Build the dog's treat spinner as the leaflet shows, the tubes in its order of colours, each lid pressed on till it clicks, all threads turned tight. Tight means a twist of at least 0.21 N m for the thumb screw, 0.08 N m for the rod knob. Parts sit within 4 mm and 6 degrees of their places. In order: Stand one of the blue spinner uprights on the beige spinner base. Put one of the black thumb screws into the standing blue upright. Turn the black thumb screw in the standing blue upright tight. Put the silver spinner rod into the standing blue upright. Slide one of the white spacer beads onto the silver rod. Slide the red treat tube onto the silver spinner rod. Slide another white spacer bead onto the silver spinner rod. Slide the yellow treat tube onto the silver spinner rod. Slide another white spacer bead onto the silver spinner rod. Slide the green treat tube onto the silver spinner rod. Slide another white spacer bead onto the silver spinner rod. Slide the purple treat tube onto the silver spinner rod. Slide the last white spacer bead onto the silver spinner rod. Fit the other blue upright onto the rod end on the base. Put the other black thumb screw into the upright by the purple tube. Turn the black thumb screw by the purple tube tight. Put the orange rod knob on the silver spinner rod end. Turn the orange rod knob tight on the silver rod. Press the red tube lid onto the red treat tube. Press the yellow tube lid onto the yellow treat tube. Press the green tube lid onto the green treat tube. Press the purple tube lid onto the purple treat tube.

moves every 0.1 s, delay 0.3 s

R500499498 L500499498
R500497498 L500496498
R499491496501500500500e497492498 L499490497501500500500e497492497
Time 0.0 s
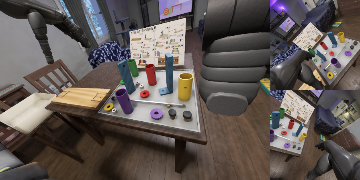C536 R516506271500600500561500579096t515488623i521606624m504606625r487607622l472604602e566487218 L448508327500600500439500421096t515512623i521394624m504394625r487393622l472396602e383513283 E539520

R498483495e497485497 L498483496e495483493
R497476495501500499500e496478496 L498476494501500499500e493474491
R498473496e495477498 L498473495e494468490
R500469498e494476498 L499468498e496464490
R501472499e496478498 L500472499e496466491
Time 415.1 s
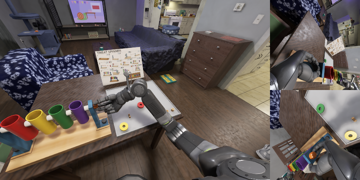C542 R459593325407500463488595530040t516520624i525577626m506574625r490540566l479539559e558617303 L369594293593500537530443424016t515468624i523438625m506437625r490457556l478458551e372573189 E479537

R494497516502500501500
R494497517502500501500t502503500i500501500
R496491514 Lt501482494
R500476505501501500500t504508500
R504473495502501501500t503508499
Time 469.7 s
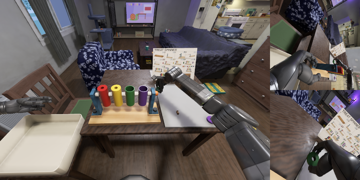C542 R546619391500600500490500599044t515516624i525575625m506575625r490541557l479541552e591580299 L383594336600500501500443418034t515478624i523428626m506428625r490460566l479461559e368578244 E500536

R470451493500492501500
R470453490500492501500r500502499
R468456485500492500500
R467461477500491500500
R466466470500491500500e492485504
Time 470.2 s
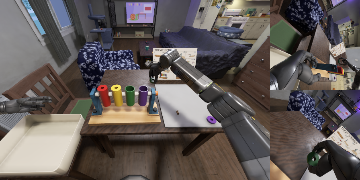C542 R531595388500600500477500597044t515516624i525575625m506575625r490542556l478542551e585570304 L383594336600500501500443418034t515478624i523428626m506428625r490460566l479461559e368578244 E500536

R466472464500492500500e495488503
R467478460500492500500
R467482457499492500500
R468483457499492500500
R468485456499492500500
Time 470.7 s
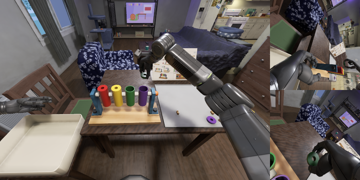C542 R514579375500600501463500593044t515516624i525575625m506575625r490543555l478542550e580562307 L383594336600500501500443418034t515478624i523428626m506428625r490460566l479461559e368578244 E500536

R468487455499492501500
R472495462499493501500
R481508475499495500500
R490514487
R497509495
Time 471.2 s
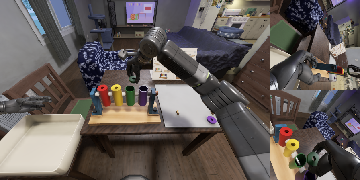C542 R498572354500600500451500587044t515516624i525575625m506575625r490543555l478542550e576560309 L383594336600500501500443418034t515478624i523428626m506428625r490460566l479461559e368578244 E500536

R501501498499500501500
hold
hold
Rt501530492i497485497m501486496
hold
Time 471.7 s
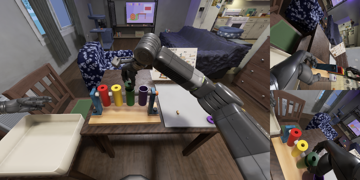C542 R494575349500600498448501585044t515516624i525575625m506575625r490543555l478542550e574563309 L383594336600500501500443418034t515478624i523428626m506428625r490460566l479461559e368578244 E500536

hold
R501499499
hold
hold
R501503500t505541487i498479495m499480493
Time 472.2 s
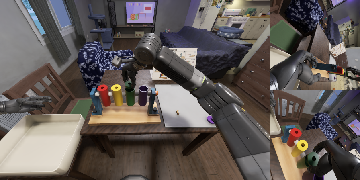C542 R494575350500600498448501585044t513516624i524575625m507575625r490543555l478542550e574563309 L383594336600500501500443418034t515478624i523428626m506428625r490460566l479461559e368578244 E500536

R501507501501500500500t506543485i498477494m499479492
R502510501m499478492
R502510500501500500500m499479493
R501511500t506541486i497478494m499480493
R501510500t505539488i497480495m499481494e502503499
R501509499t505536489i497481496m500482495
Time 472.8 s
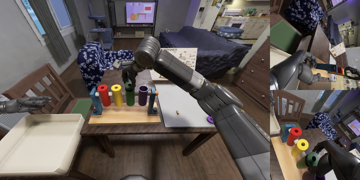C542 R494579350500600499448501585044t513516624i524575625m507575625r490543555l478542550e575565309 L383594336600500501500443418034t515478624i523428626m506428625r490460566l479461559e368578244 E500536

R501507499t505535490i497482496m500483495
R501510499t504531492i498484497m500485496
R501512499t504530493
Rt504531492
Rt504533491i498482496m499483495
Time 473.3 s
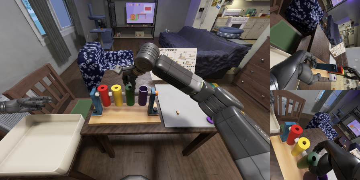C542 R494582351499600500448500585044t514516624i523575625m506575625r490543555l478542550e576566308 L383594336600500501500443418034t515478624i523428626m506428625r490460566l479461559e368578244 E500536

R501505500t504537489i498481496m499481494
R501499500t505540487i498479495m499480493
R501498500t505542486i498478495m500479493
R501497500i497478494
R501497499
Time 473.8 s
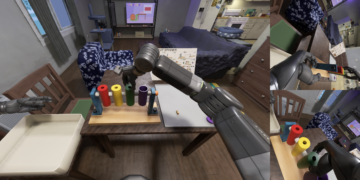C542 R494582351500600500448500585044t514516624i524575625m506575625r490543555l478542550e576567308 L383594336600500501500443418034t515478624i523428626m506428625r490460566l479461559e368578244 E500536

Rt505540487i497480495m500481493
Rt504537489i498481496m500482494
Rt504535490i498482496m499483494
Rt504534491i498483496m499484495
Rt504533491i498484496
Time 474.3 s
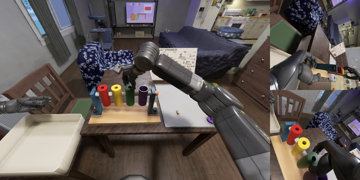C542 R494582350500600499448501585044t514516624i524575625m506574625r490543555l478542550e576566308 L383594336600500501500443418034t515478624i523428626m506428625r490460566l479461559e368578244 E500536

Rm500485495
R501499499t503532492
R501500499
R501501499t501517498i499492499m500492498
Rt500501500i500500501m500499500
Rt500499500i500501500m500501500
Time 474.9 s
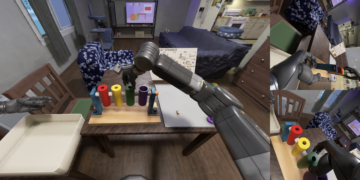C542 R494582350500600499448501585044t514516624i524575625m506574625r490543555l478542550e576566308 L383594336600500501500443418034t515478624i523428626m506428625r490460566l479461559e368578244 E500536

Rt500499500i500502500m500502500
Rt500499500i500502500m500502500
Rt500498500i500503500m500503500
Rt501494500i500508500m500508500r500498504l500499503
R501499499t501495500i500506500m500507500
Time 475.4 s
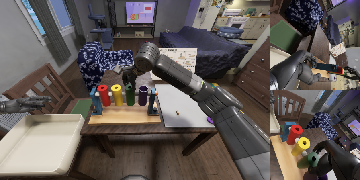C542 R494582350500600499448500585049t514513624i524577626m506577625r490543555l478542550e576566308 L383594336600500501500443418034t515478624i523428626m506428625r490460566l479461559e368578244 E500536

Rt501498500r500498507l501498506
Rr500499504l500499503
Rt500501500m501500500
Rr500500502l500500502
hold
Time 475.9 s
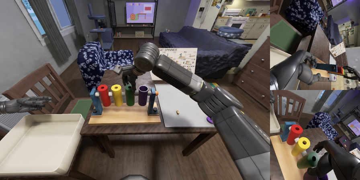C542 R494582350500600499448500585061t515508624i524584626m506584625r490541561l478540555e576566308 L383594336600500501500443418034t515478624i523428626m506428625r490460566l479461559e368578244 E500536

Rr500500502
Rr500500502l500500502
E498500
E481500
Rl501499501 E452500
Rr500499501 E421500
E403500
E406500
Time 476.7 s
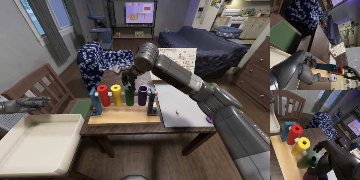C542 R492582350500600499447500585060t515509624i524584626m507584625r490541565l478540559e574566309 L382594334600500502502443418034t515478624i523428626m506428625r490460566l479461559e368578242 E499536

E431500
hold
hold
hold
hold
